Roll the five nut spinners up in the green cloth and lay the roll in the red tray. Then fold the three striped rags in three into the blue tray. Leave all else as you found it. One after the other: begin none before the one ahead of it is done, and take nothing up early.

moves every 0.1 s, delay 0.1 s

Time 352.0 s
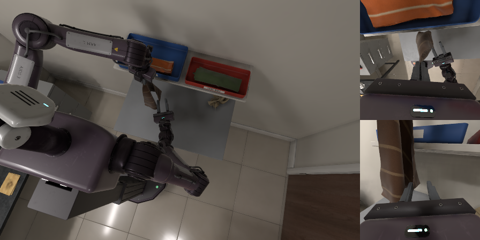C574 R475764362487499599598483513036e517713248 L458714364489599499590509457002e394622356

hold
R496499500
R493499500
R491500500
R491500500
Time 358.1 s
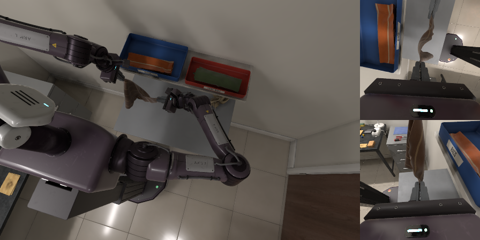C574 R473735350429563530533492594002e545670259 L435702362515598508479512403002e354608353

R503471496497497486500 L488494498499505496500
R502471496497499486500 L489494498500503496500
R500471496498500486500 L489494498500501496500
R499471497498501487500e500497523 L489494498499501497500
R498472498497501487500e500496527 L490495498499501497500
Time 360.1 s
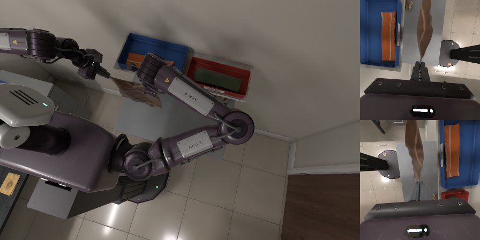C574 R472695347483597519527486595002e540636288 L422695361533594504474514405002e326614346

hold
hold
hold
hold
hold
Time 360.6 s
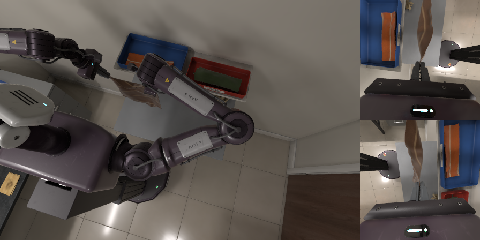C574 R472695347483597519527486595002e540637288 L422695362533594504474514405002e325614346

hold
hold
hold
hold
hold
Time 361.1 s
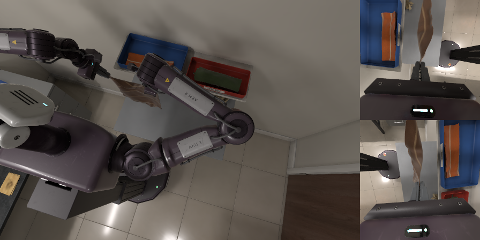C574 R472695347483597519527486595002e540637288 L422695362533594504474514405002e325614346

hold
hold
hold
hold
R500493501501500500500e498494499 L500493501501501500500
R502487505503500499500e497487496 L500487505503501499500
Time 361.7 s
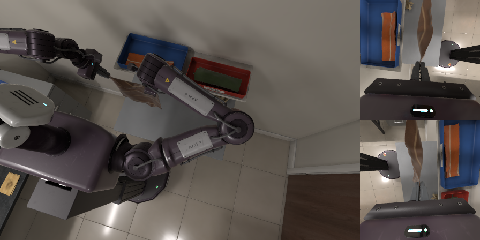C574 R472695347483597519527486595002e540637288 L422695362533594504473514405002e325614346

R503481508504500499500e496484495 L501481508504500499500
R503477509505500499500e495483495 L501477510505500499500
R504474510505500498500e495482495 L501475512505500499500
R505474511505500498500e494482495 L501474512505500498500
R505474512505500498500e494482494 L501474512505500498500
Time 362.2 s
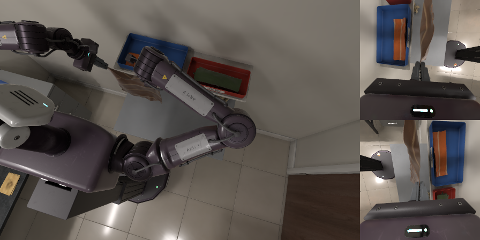C574 R475683353486595527527478594002e538628285 L423683368535593512473522406002e324612343

R504474512505500499500e494483493 L501474513506500499500
R504474512506500499500e493483493 L502474513506500499500
R505475512506500498500e492483494 L502475513505500499500
R506477514505500498500e491484496 L503477515505499498500
R506480516505500499500e491485497 L503480517505500498500
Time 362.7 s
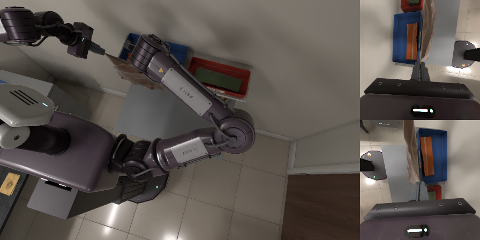C574 R478669360488592536526468591002e535618280 L424669375538590521474532409002e324608340

R506483519505500499500e490485499 L504483520505500499500
R506487521504500499500e490487502 L505487521504500499500
R507491522503500499500e491491507 L506491522503500499500
R507493522503500499500e493495510 L506494523503500499500
R506497522503500499500e495497512 L506497522503500499500
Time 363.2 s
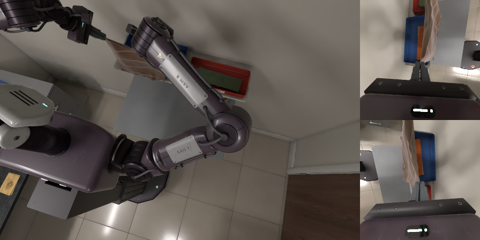C574 R482662372490590542525461589002e530611280 L427662387540588527475539411002e328606340

R506499522503500499500e495498513 L505499521503500499500
R506499521 L505499521
R505499521502500499500 L506499521502500499500
R506499522503500499500 L506499522
R506500521 L506499522502499500500
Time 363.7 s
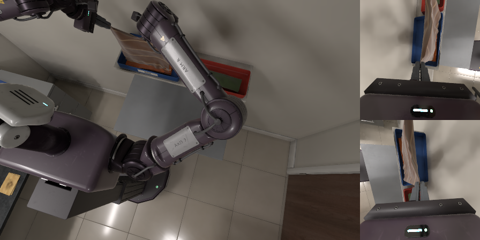C574 R485662385491589546524458587002e527610287 L431662400541586530475542413002e334605343

R506499521502500500500 L506499521503500500500
R506499521502500500500 L506499521503500499500e514500506
R506500520503500499500 L506500520e514500506
R505501519 L505501519502500499500
R504502518502501499500 L504502518502500499500
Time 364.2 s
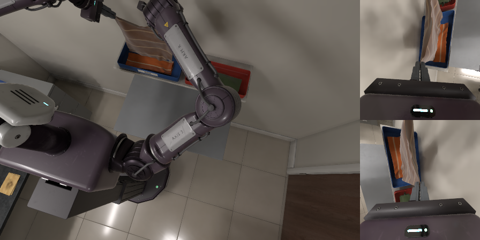C574 R489662397492587549524454586002e524610293 L435662413541585533476545414002e341605347

R504503517502501500500 L504503517502500499500
R504504516503500500500 L504504516502500499500
R504505514 L504505514502500500500
R504505513502500499500 L504505513502500500500
R503505512502500499500 L503505512502500499500
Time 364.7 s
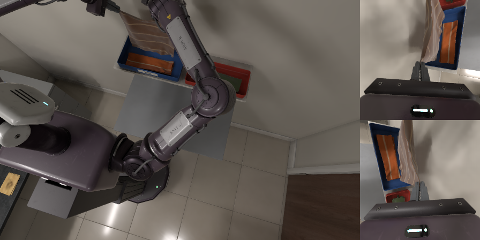C574 R492665407492585551524452584002e522612299 L437665422542583535476548416002e346607351

R502506510502500499500 L502505511502499499500
R502505509 L502506509502500499500
R503505509502500500500 L502506509502500499500
R503506509502500500500 L502506509502500500500
R503506509502500499500 L503506509502500500500
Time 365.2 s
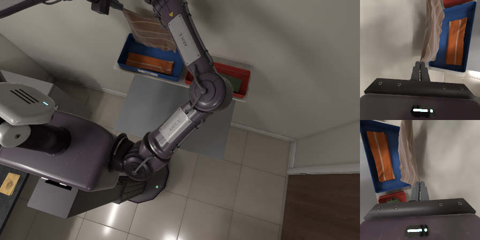C574 R494668414493584554524449583002e521614303 L439668429543582538477551417002e348610354

R502506510502500499500 L503505509502500499500e510503505
R502505510 L502506509502500499500
R502505509502500500500 L501505509
R502505508 L502505509
R502505506 L502505507502500500500
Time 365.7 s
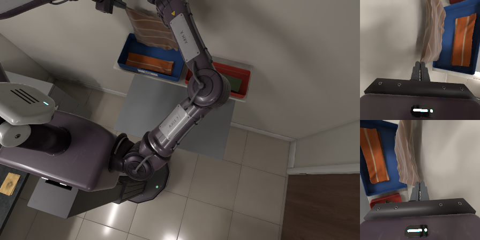C574 R495672420494582556523446581002e520616307 L441672435544580540477553419002e352611356

R501502503501500499500 L501503503
R499500500
hold
hold
hold
